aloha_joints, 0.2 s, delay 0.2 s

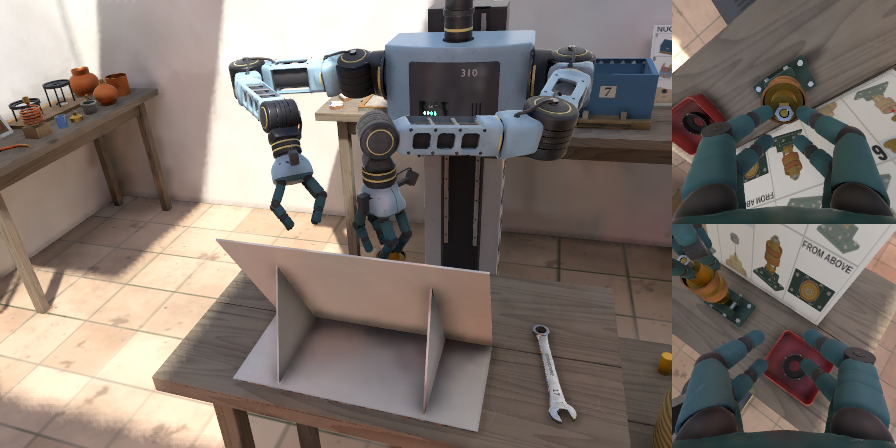R joints 73 88 -75 132 -99 55 -79, 451 -246 957, 47 33 -82, 58 -82 0, 39, tips 19 -28 131, 19 28 131, -19 27 131, -19 -27 131. L joints 85 -2 -80 65 -98 97 124, 494 -64 945, -1 0 -100, 52 85 0, 24, tips 19 20 131, 19 -20 131, -19 -20 131, -19 19 131. Torso joints 662. Base. Camera 1336 197 1503, -80 -34 -50, -34 94 -9
[1.488, -0.028, -1.392, 1.133, -1.718, 1.698, 2.165, 0.21, 0.019, 0.020, 0.131, 0.019, -0.020, 0.131, -0.019, -0.020, 0.131, -0.019, 0.019, 0.131, 1.267, 1.535, -1.302, 2.311, -1.720, 0.952, -1.373, 0.35, 0.019, -0.028, 0.131, 0.019, 0.028, 0.131, -0.019, 0.027, 0.131, -0.019, -0.027, 0.131, 0.662, 0.000, 0.000, 0.000]

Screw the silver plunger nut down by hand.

[1.480, -0.014, -1.383, 1.141, -1.729, 1.704, 2.528, 0.21, 0.019, 0.020, 0.131, 0.019, -0.019, 0.131, -0.019, -0.020, 0.131, -0.019, 0.019, 0.131, 1.267, 1.536, -1.302, 2.310, -1.720, 0.951, -1.374, 0.35, 0.019, -0.028, 0.131, 0.019, 0.027, 0.131, -0.019, 0.027, 0.131, -0.019, -0.027, 0.131, 0.662, 0.000, 0.000, 0.000]
